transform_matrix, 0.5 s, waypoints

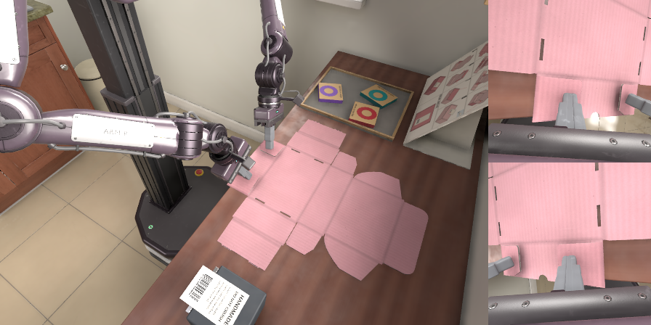R 372 -67 28, 26 36 -90, -1 -93 -37, 0. L 372 70 27, 26 -37 -90, 0 -93 38, 0. Base. Camera 628 -494 679, -34 54 -77, 85 52 -1
right matrix: 0.965 -0.006 0.262 0.372 -0.102 -0.929 0.355 -0.067 0.241 -0.370 -0.897 0.028; gripper: 0.000
left matrix: 0.967 -0.005 0.256 0.372 0.092 -0.926 -0.365 0.070 0.239 0.377 -0.895 0.027; gripper: 0.000
base: 0.000 0.000 0.000

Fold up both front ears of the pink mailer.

right matrix: 0.965 -0.006 0.260 0.370 -0.084 -0.954 0.286 -0.085 0.247 -0.298 -0.922 0.056
left matrix: 0.967 -0.005 0.254 0.372 0.072 -0.955 -0.289 0.088 0.244 0.298 -0.923 0.055
